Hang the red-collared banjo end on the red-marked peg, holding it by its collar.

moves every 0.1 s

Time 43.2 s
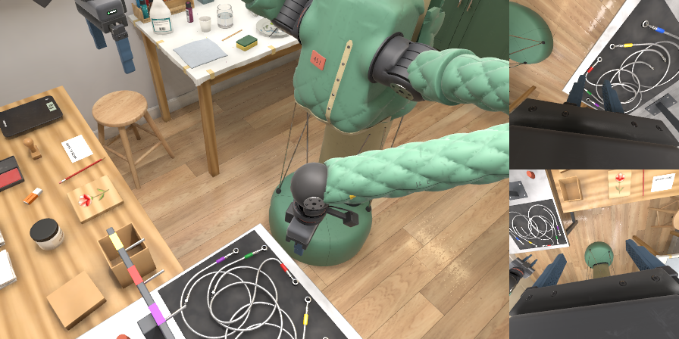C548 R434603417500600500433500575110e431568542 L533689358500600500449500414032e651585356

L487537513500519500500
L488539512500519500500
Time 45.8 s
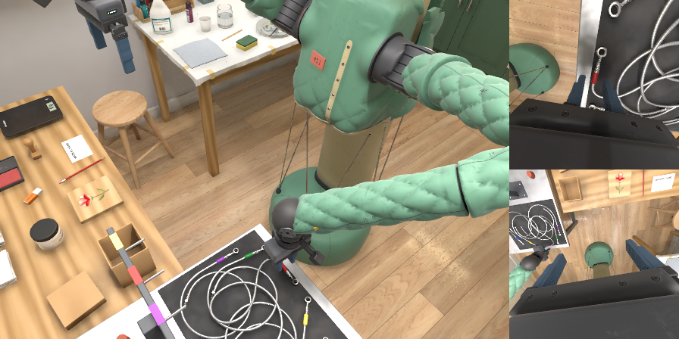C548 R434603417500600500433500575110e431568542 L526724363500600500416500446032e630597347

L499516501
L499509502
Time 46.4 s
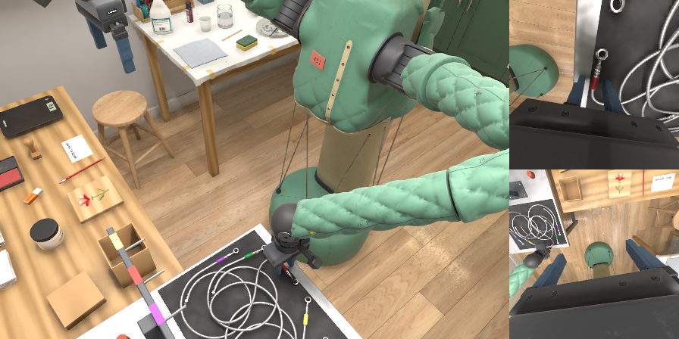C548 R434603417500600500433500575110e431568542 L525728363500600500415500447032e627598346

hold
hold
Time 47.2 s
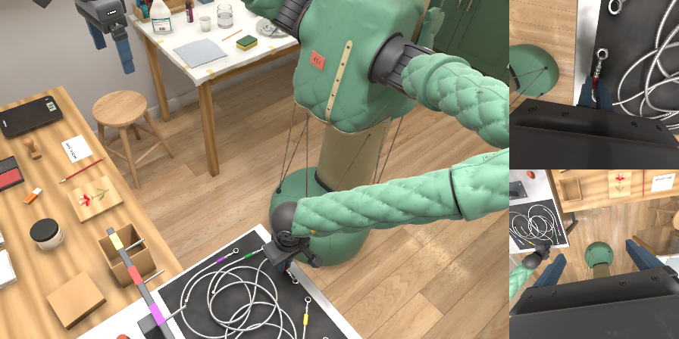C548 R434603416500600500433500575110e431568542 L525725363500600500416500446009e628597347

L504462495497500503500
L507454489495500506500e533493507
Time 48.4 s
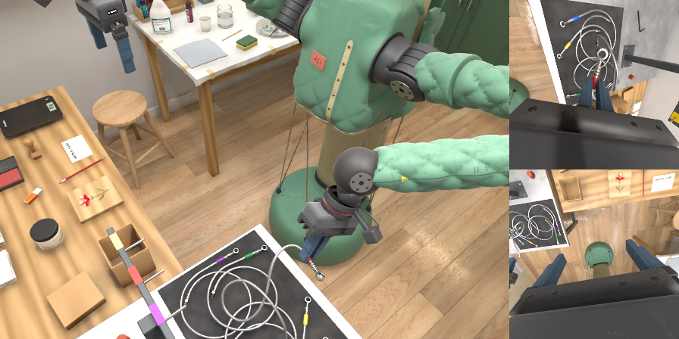C548 R434603417500600500433500575110e431568542 L531669339464588469415455473009e676598359

L492474487487515501500e500501499
L491477488487515500500
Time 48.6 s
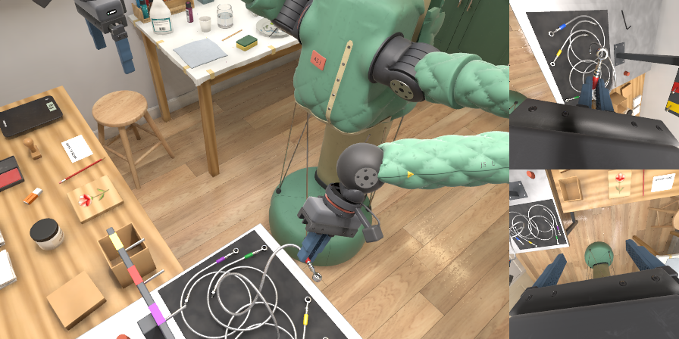C548 R434603417500600500433500575110e431568542 L530663336459585465413453487009e677598360

L490480490486514499500
R501499502 L489483491486514499500
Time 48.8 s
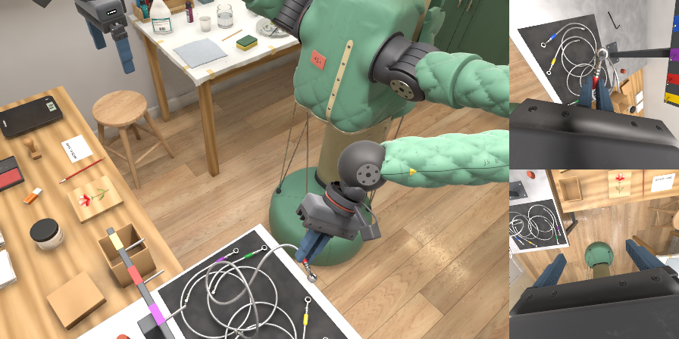C548 R434603417500600500433500575110e431568542 L528660333456581462412453500009e677597360

L488484492486513498500
L487486493486512498500
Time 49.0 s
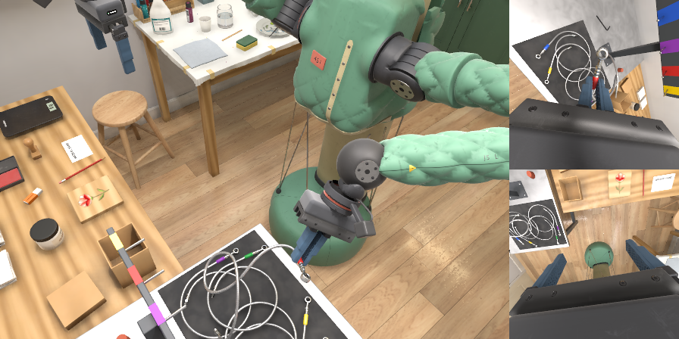C548 R434603417500600500433500575110e431568542 L525657331453578458412455514009e676596360

L486487493485512497500
L486490494485512497500
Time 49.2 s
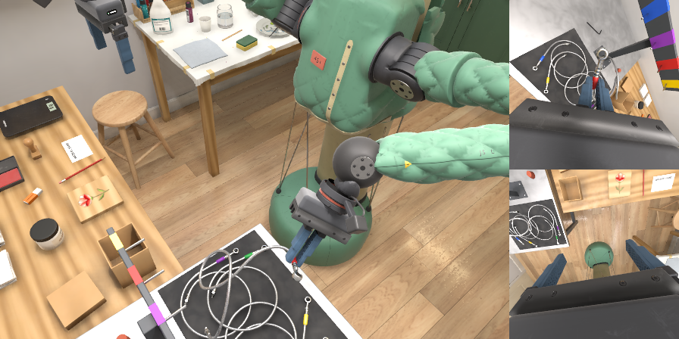C548 R434603417500600500433500575110e431568542 L522654329451574455413459526009e674593360

L485491494484512497500
L485492495484511497500
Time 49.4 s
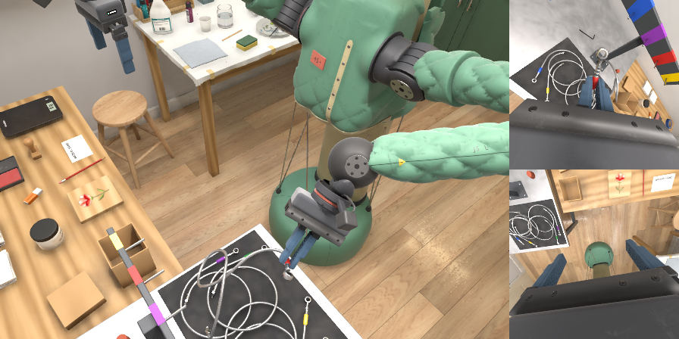C548 R434603417500600500433500575110e431568542 L519653328449570451415464538009e672591360

L484492496484510497500e481493495
L483493497484510497500
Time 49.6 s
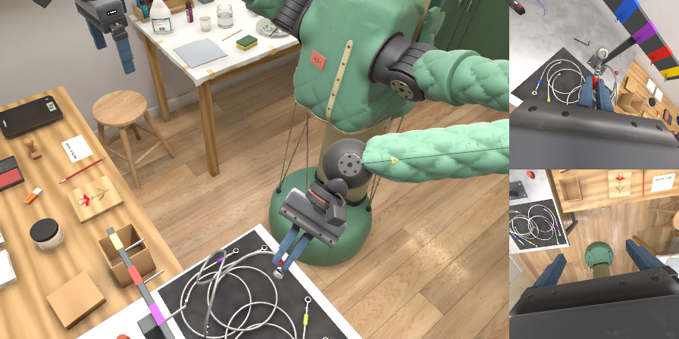C548 R434603417500600500433500575110e431568542 L515652326447566447417471548009e669589360

L482495498484509497500
L483496498483509497500
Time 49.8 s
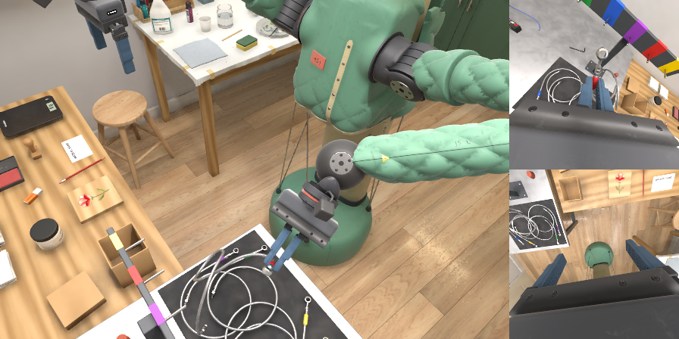C548 R434603417500600500433500575110e431568542 L512651325444561443420479557009e666588359

L482497499483509497500
L482498499483508497500
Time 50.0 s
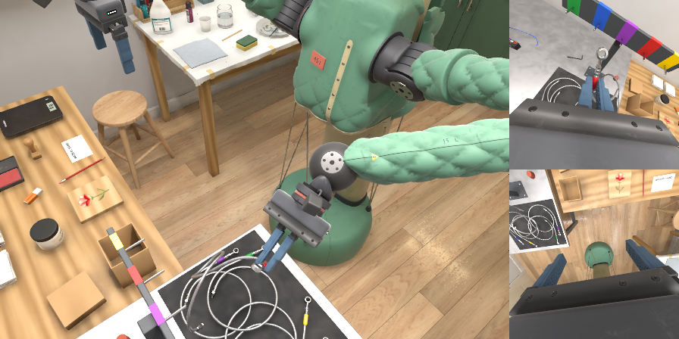C548 R434603417500600500433500575110e431568542 L508651325442555440424489564009e662586359

L481498499483508497500
L481499500483508497500
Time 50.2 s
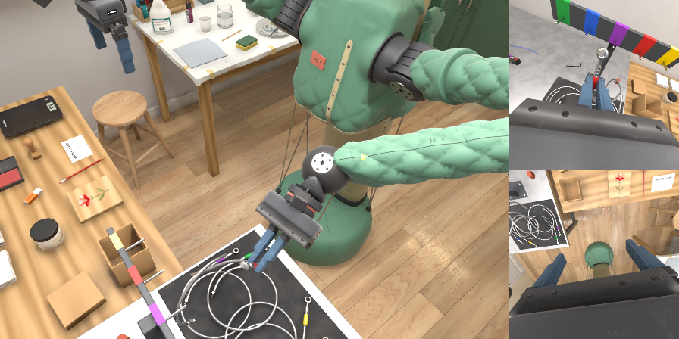C548 R434603417500600500433500575110e431568542 L504651324440549437427499569009e658585358

L481500500483508497500e476504491
L481500500483508497500
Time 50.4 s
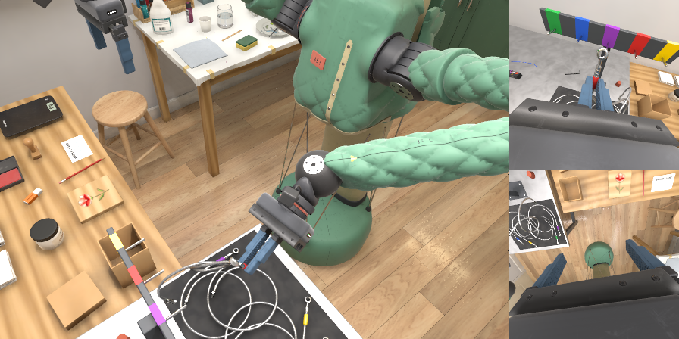C548 R434603417500600500433500575110e431568542 L500651324437542435432510572009e654585357

L481500500483508497500
L481500501483508497500
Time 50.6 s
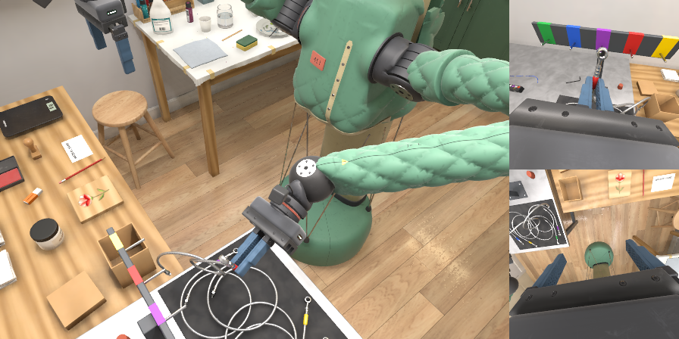C548 R434603417500600500433500575110e431568542 L496652324434536434436520574009e650585356

L481500501483509497500
L481500501483509498500
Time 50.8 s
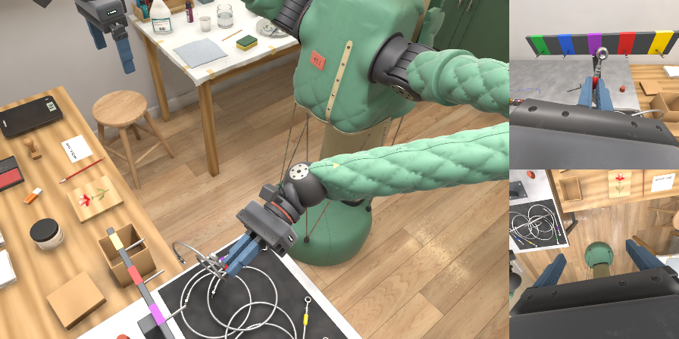C548 R434603417500600500433500575110e431568542 L491652324431529434442531575009e646585355

L481501501483508498500
L481502501483508497500e476510490
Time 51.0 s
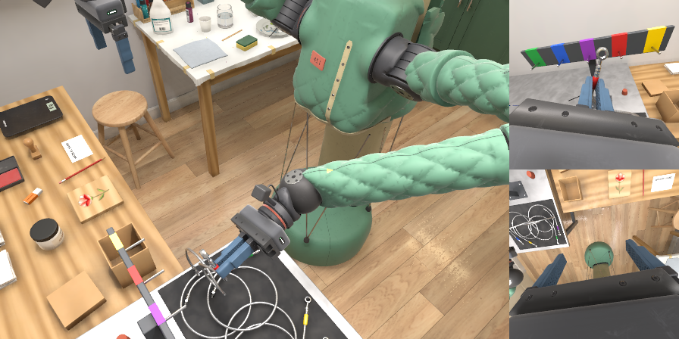C548 R434603417500600500433500575110e431568542 L487653323427522435447541574009e642587353

L482502500483507497500
L483503499483507497500
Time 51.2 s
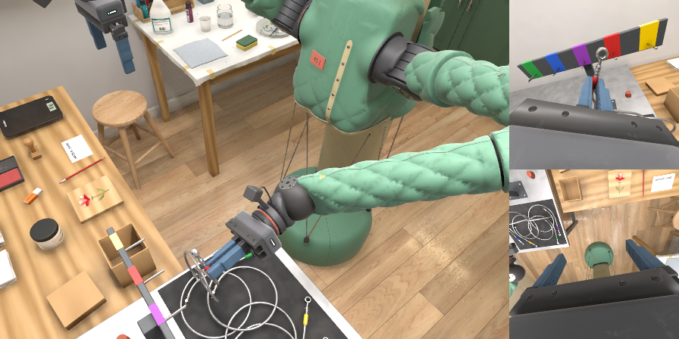C548 R434603417500600500433500575110e431568542 L483654323424516437452551571009e639588352

L485504499483506497500
L487507498483504498500
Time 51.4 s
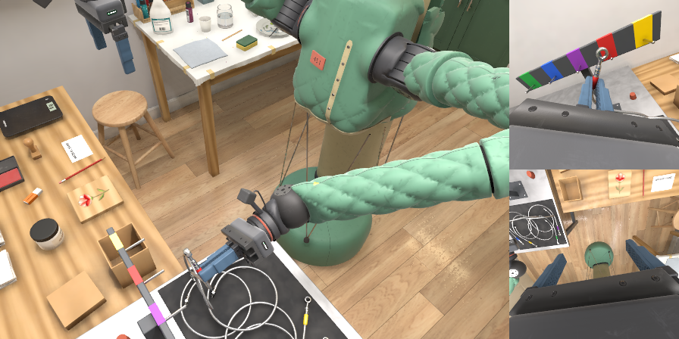C548 R434603417500600500433500575110e431568542 L480655323422510439456561566009e635589351

L489508496483502498500
L490510495484502498500
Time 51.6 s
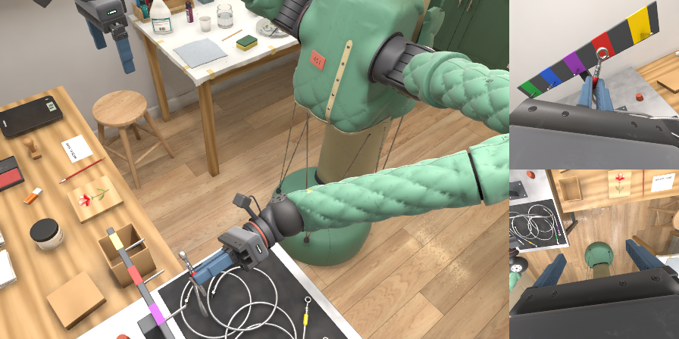C548 R434603417500600500433500575110e431568543 L477657322421504439458569559009e631591350

L489509495485501498500
L491506494489500499500
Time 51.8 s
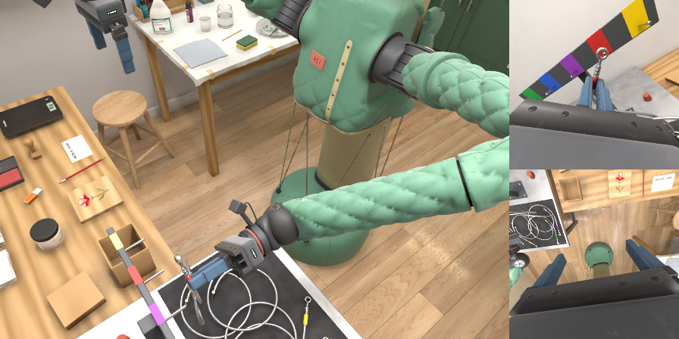C548 R434603417500600500433500575110e431568542 L475660320420498440460576551009e626592349

L492503496495500499500e481508496
L496500498
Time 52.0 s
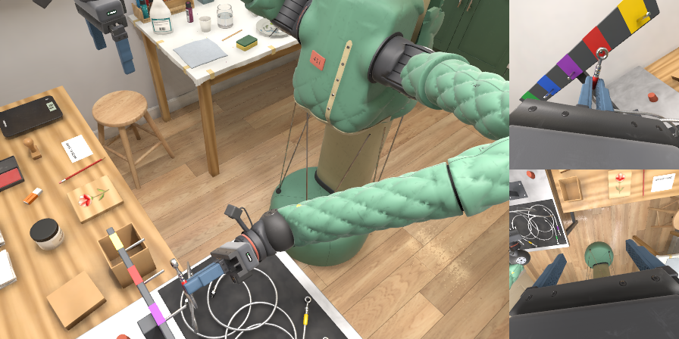C548 R434603416500600500433500575110e431568542 L473661319420496440460578548009e624593348

L499498501499500500500
hold
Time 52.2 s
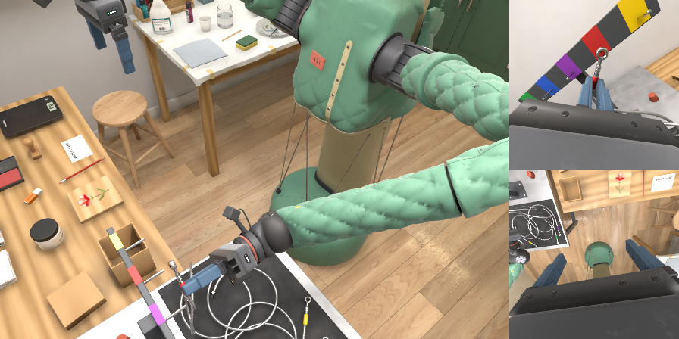C548 R434603417500600500433500575110e431568543 L473661319420496440460579547009e624593348

hold
hold
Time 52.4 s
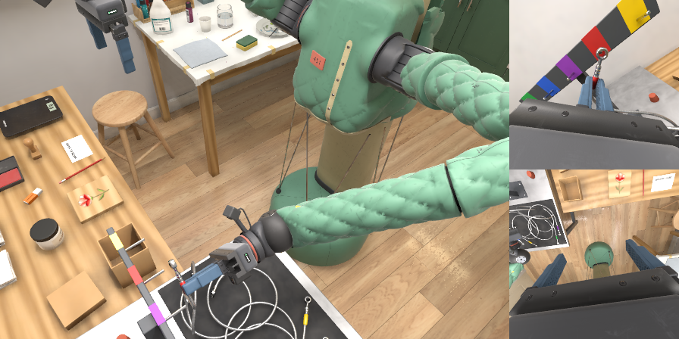C548 R434603417500600500433500575110e431568543 L473661319420496440460579547009e623593348

hold
hold
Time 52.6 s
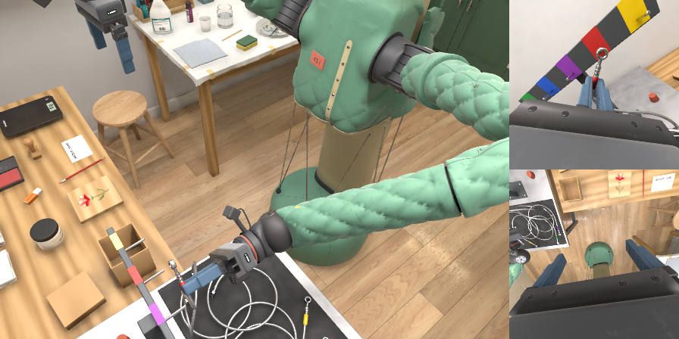C548 R434603417500600500433500575110e431568543 L473661319420496440460579547009e623593348

hold
hold
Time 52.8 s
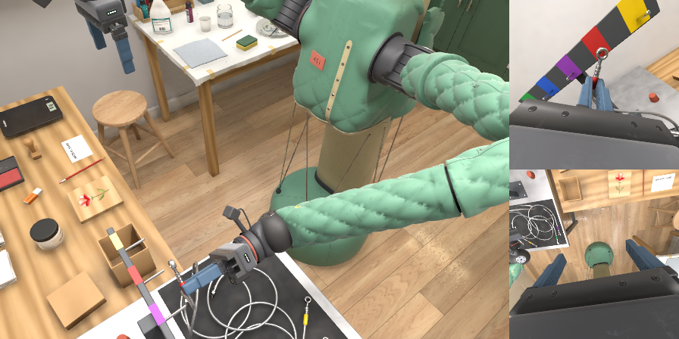C548 R434603417500600500433500575110e431568543 L473661319420496440460579547009e623593348

hold
hold
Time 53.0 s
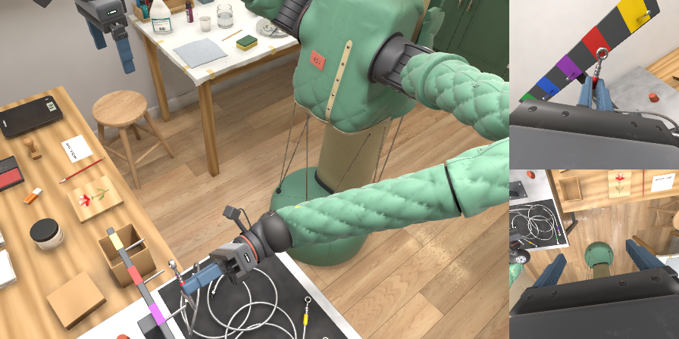C548 R434603417500600500433500575110e431568543 L473661319420496440460579547009e623593348

hold
hold
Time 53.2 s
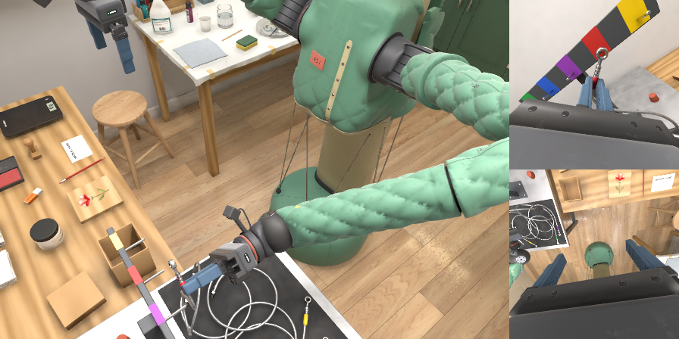C548 R434603417500600500433500575110e431568543 L473661319420496440460579547009e623593348

hold
hold
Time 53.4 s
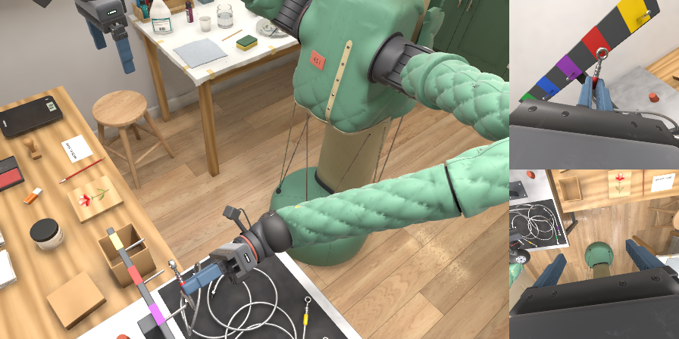C548 R434603417500600500433500575110e431568543 L473661319420496440460579547009e623593348

hold
L498497498
